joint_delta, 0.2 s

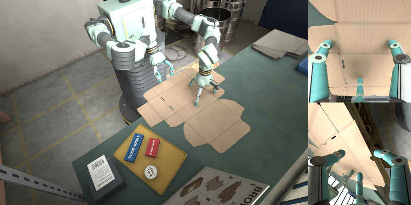R joints 96 8 -106 139 -158 117 154, 369 -15 835, 48 1 -87, -44 86 -24, 79, tips 0 -48 147, 41 24 146, -41 24 146. L joints 80 16 -80 72 -139 115 -45, 584 79 803, 0 0 -100, 47 -88 0, 142, tips 0 81 147, 68 -39 148, -72 -39 146. Torso joints 259. Base. Camera 954 -430 1503, -54 30 -78, 59 80 -10

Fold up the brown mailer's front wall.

R500499500500500501501501t500500500i500501500m500501500 L496478497422507473463500t500501500i502498499m501499500 B500500500
